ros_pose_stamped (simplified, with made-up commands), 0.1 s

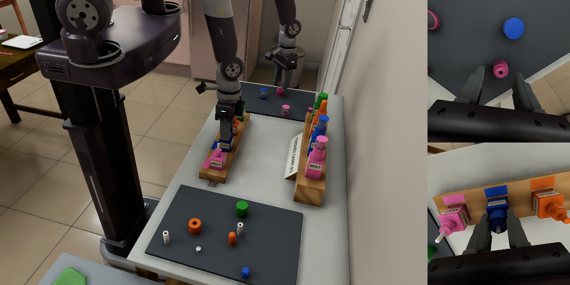R 349 -42 79, -1 -1 -100, 1 100 -1, 28. L 470 377 60, 0 0 -100, -64 77 0, 49. Base. Camera 524 -780 646, -22 75 -62, 96 29 1
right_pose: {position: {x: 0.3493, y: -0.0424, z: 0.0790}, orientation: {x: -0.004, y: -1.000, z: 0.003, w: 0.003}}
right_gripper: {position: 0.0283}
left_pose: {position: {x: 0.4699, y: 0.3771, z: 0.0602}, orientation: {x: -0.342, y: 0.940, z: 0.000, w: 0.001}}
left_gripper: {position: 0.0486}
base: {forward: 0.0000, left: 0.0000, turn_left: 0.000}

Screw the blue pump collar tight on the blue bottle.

right_pose: {position: {x: 0.3487, y: -0.0428, z: 0.0785}, orientation: {x: -0.246, y: -0.969, z: 0.003, w: 0.004}}
right_gripper: {position: 0.0204}
base: {forward: 0.0001, left: 0.0000, turn_left: 0.000}
